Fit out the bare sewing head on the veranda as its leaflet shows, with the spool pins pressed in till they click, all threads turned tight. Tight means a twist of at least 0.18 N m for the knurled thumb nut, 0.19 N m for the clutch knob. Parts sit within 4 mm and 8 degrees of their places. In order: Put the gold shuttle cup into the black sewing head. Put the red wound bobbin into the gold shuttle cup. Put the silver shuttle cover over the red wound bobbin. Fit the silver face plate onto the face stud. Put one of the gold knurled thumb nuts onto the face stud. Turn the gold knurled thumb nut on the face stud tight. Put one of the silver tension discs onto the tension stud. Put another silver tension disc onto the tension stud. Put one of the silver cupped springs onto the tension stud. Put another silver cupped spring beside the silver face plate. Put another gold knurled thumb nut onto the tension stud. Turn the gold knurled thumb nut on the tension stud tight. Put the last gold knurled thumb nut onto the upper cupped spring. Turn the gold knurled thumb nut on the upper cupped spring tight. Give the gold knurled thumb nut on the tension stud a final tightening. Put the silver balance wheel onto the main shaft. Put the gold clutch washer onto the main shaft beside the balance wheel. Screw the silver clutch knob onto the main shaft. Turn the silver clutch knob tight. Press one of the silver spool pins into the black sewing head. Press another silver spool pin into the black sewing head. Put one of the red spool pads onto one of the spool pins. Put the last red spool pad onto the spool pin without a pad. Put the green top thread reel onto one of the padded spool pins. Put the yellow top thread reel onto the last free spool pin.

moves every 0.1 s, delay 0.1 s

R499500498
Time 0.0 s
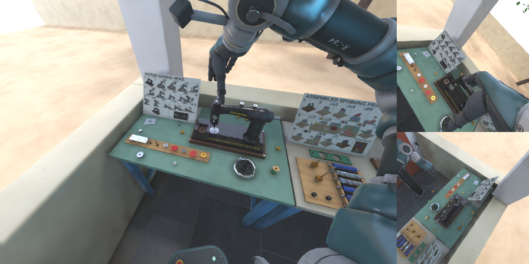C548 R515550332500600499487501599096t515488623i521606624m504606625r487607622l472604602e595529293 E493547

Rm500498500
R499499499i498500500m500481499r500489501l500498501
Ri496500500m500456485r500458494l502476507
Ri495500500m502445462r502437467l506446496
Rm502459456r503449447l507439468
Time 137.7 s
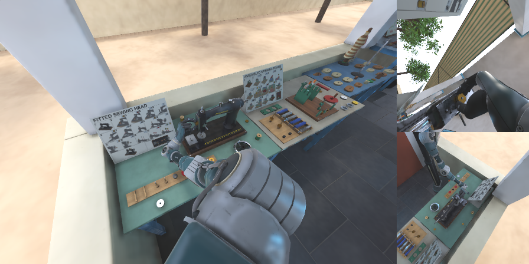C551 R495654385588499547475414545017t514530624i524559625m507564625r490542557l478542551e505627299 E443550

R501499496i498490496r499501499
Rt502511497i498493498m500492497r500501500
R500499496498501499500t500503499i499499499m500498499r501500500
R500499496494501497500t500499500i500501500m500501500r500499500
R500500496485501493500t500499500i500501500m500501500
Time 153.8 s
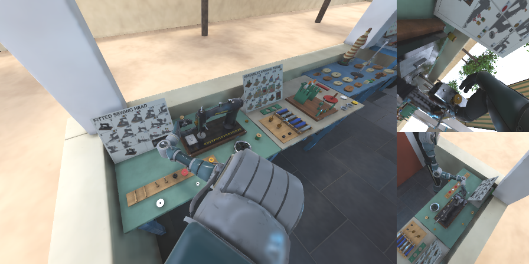C551 R493654384589499546454513588034t516523624i524573625m506572625r490540565l479539559e527632293 E443550

R507500502493500496500t499498500i500499500m500500501r500500501l500500501
hold
hold
hold
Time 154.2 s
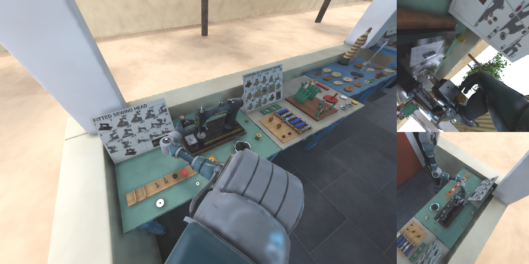C551 R496654385589499546455522587033t515523624i524571625m506571626r490540566l478539560e528632294 E443550

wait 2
Rt500504500i500496500m500494499
hold
Ri500496500m500495500
Rt500503500i500496500m500496500
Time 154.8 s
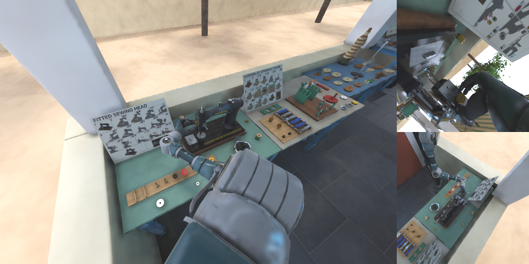C551 R496654385589499546455522587027t515525624i524568625m506566625r490540566l478539560e528632294 E443550

Rt500503500i500496500m500496500
Rt500503500i500495500m501500500
Rt500504500i500495500
Rt500499500i500495500
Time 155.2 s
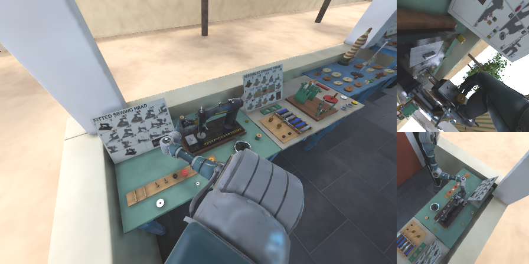C551 R496654385589499546455522587022t515528624i524564625m506565626r490540566l478539560e528632294 E443550

Rt500505499i500498499m500496499
Rt502517495i498492497m499490496r500500497l501500498
Rt502524492i498490496m499487495
Rr500500497l501500497
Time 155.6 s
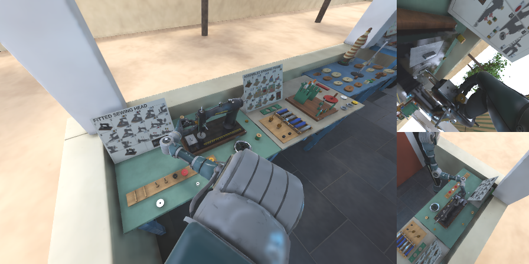C551 R496654385589499546455522587018t515530624i523561625m506564625r490540564l479539558e528632294 E443550

R500498499507500504500i498489496r500500497l501500497
R500498499521500511500t503525491i498488496m499486495r500500497
R500497499524500512500t503528489i498486495m499485494r500500497l500500498
R500498499514499507500t505527490i498487496r500500497l500500498
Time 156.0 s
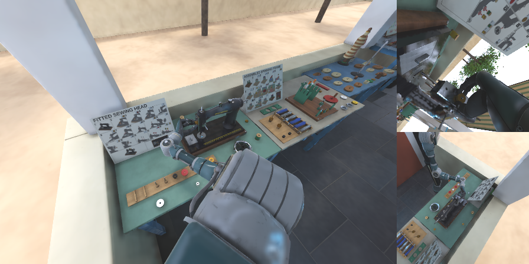C551 R496654385589500546454502589017t513530624i524561625m506564625r490540561l479539555e528632293 E443550

Rt506523492i498489497m500487495l500500498
R500497498501500500500t507527490i497489496m500486494r500501497l500501498
Rt508530488i497487495m499484493l500501498
Rt508531487i496486494m499483492
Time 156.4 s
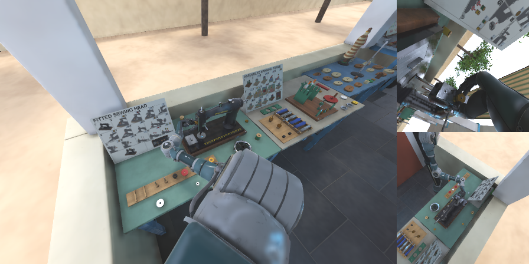C551 R496654385589500546454495588016t512531624i525560625m507564625r490541558l479540552e528632293 E443550

R501498499506500502500r500501499l500501499
R501499499515500507500i497485494l500501499
R500499499516500508500
R500499498510500505500t510531486r499501499
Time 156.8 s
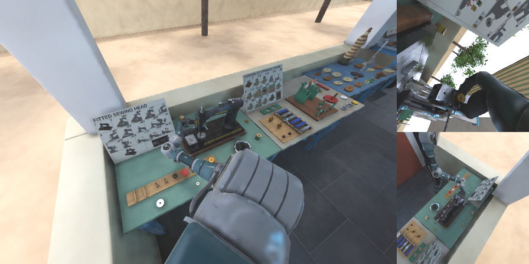C551 R496654385589500546454481587016t511531624i525560625m508564625r490541557l478541551e528632293 E443550

hold
Rt513532486r500502499
hold
hold
